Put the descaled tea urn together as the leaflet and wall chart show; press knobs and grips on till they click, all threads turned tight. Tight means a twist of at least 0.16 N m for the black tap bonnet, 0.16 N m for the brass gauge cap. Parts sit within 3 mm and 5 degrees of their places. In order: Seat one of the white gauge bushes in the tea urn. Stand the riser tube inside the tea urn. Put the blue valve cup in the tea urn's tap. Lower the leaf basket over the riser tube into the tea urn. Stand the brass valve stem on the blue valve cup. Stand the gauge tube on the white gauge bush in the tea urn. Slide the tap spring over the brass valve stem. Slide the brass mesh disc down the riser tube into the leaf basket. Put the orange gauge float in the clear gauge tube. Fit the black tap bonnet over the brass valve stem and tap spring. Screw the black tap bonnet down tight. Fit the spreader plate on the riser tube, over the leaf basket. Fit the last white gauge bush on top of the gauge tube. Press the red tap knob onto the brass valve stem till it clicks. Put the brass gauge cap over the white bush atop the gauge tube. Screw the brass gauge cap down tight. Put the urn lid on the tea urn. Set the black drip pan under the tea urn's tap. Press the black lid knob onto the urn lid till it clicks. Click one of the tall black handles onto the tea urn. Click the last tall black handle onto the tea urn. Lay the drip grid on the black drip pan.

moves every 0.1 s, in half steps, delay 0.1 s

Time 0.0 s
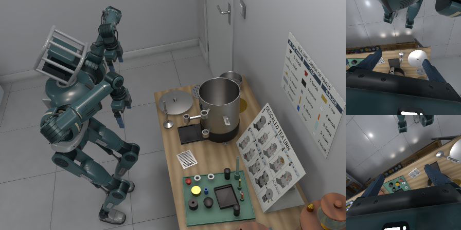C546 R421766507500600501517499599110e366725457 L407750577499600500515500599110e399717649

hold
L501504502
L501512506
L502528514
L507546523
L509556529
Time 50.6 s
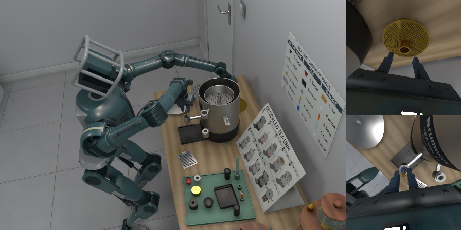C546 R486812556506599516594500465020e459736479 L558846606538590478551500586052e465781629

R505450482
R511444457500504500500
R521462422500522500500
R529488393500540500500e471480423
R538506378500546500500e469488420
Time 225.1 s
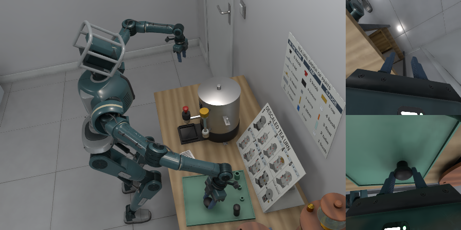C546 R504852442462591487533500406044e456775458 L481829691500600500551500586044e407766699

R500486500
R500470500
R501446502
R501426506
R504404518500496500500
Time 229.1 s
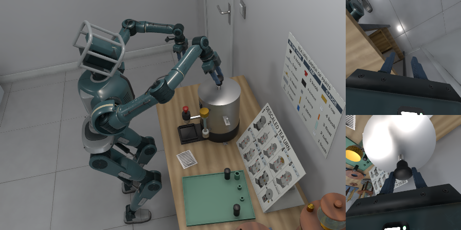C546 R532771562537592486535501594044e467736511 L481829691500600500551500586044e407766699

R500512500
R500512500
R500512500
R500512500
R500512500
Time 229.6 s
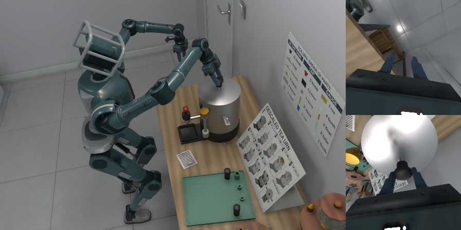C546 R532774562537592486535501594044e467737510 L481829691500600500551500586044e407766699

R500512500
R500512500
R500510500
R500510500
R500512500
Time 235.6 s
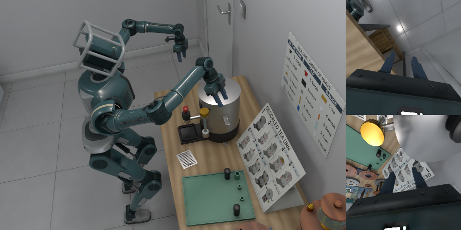C546 R533778525535592480551500586045e463740485 L481829691500600500551500586044e407766699

R506542382500516500500e474528430
R505548383500516500500e475532437
R505554385500518500500
R505558389500518500500 L500500500
R504562392500516500500
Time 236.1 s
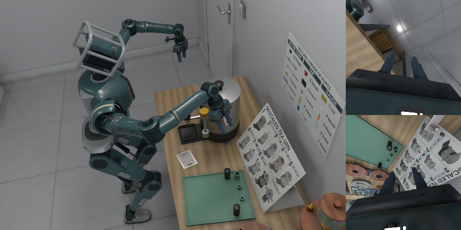C546 R535793491531592474565499576045e455750465 L481829691500600500551500586044e407766699

R505568394500516500500
R506570395500516500500
R505574398500518500500
R505574398500518500500
R505574398499516498500e490524483
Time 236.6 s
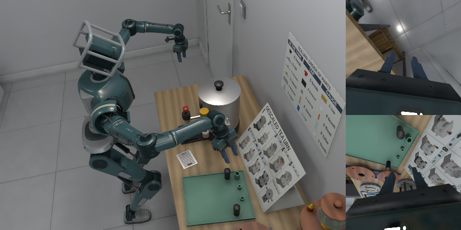C546 R536811464526592470576499565045e450760456 L481829691500600500551500586044e407766699

R505574398499516498500e494524487
R503572399500516500500
R504574401500516500500
R505568407500516500500
R504560419500514500500
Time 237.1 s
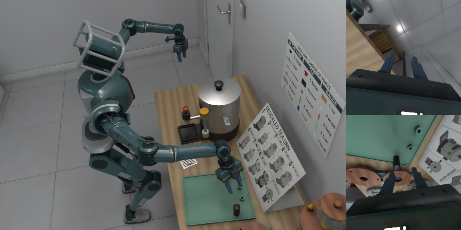C546 R536831438522592466585500553045e451767454 L481829691500600500551500586044e407766699

R503542441499510498500
R503526463499506498500
R501510484
hold
R500500500
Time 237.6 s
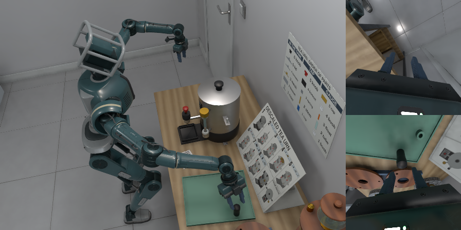C546 R537837428520591465587499549045e452771456 L481829691500600500551500586044e407766699

hold
R500502500
R501508502
R499516503
R499522503
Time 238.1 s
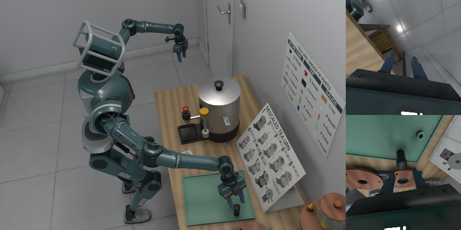C546 R537839429521591465587499549045e453772456 L481829691500600500551500586044e407766699

R498526501
R500528500
R500528500
R500528500
R501526502
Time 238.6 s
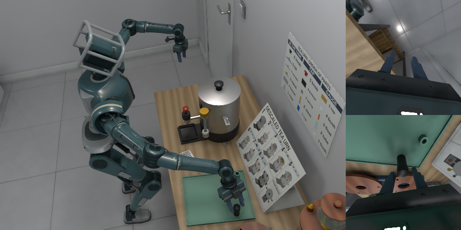C546 R537846429520591465587499549045e454775457 L481829691500600500551500586044e407766699

R501522502
R500518500
R500510500
R500504500
hold
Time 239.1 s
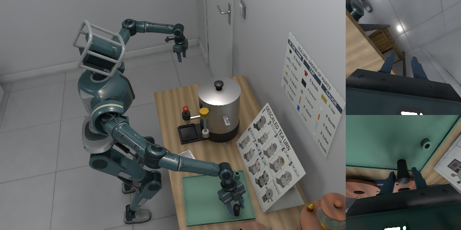C546 R537850429521591465587499549045e454776457 L481829691500600500551500586044e407766699

R500500500498500501472
hold
hold
hold
hold
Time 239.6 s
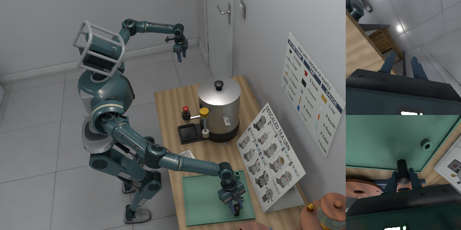C546 R537850429520591464587500549030e455776458 L481829691500600500551500586044e407766699

hold
hold
hold
R499486498
R499468503
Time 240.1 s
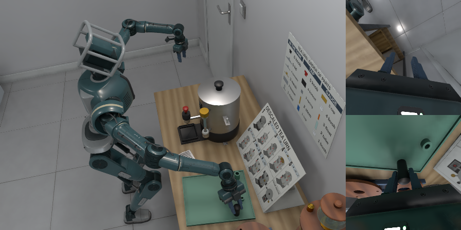C546 R537849429520591464587500549030e454776457 L481829691500600500551500586044e407766699

R499444516
R498426534500498500500
R497412559500490500500
R494408582500482500500e478456486
R494410596500478500500e483456492
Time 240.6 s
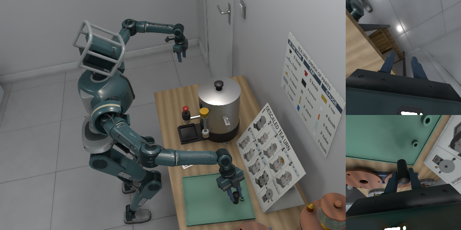C546 R536829441523591466584499555030e450767454 L481829691500600500551500586044e407766699

R494412600501478502500
R493412603501480502500
R494412605500480500500
R493414603500480500500
R495414602500480500500
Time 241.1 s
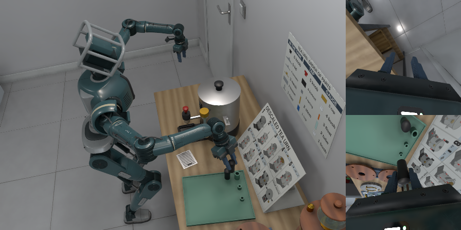C546 R535806467529591471572499570030e449758455 L481829691500600500551500586044e407766699

R495414602500482500500
R493414603500480500500e517454536
R493414603501480502500e519450544
R493414603501480502500
R494418605500480500500
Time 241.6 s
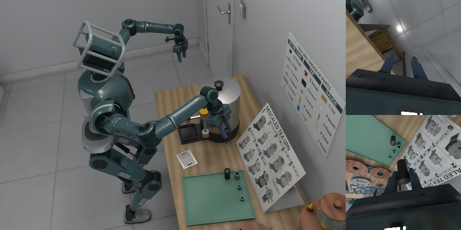C546 R533786491533591476560500580030e453749463 L481829691500600500551500586044e407766699

R493422607500480500500
R493430612500480500500
R492440619500480500500
R493454625500480500500
R492466630500480500500e519468582
